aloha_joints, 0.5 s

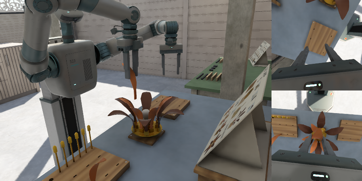R joints 138 16 -117 104 -45 74 74, 500 -29 322, -3 -1 -100, 8 100 -1, 45. L joints 121 56 -108 111 -72 91 -7, 536 328 246, 0 0 -100, -87 -50 0, 73. Torso joints 665. Base. Camera 1031 -770 578, -53 77 -34, 83 55 -5
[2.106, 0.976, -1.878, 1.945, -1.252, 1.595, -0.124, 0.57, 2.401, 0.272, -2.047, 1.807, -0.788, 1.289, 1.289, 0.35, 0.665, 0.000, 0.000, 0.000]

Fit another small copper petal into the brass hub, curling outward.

[2.107, 0.975, -1.877, 1.946, -1.251, 1.595, -0.121, 0.57, 2.349, 0.081, -2.198, 1.840, -0.785, 0.989, 1.764, 0.27, 0.665, 0.000, 0.000, 0.000]
